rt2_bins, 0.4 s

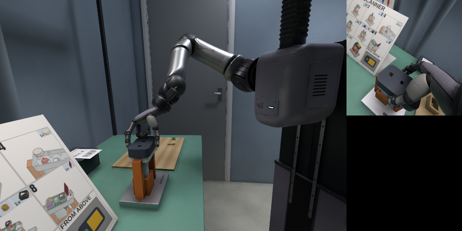R 485 -58 152, 12 40 -91, 95 -31 -2, 68, tips 13 -2 104, 20 79 105, 5 79 105, -8 34 55. Base. Camera 499 407 329, -22 -95 -21, -97 23 -4

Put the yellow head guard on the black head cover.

0 128 128 143 128 128 128 40 128 128 128 128 128 128 128 128 128 128 128 128 128 128 128
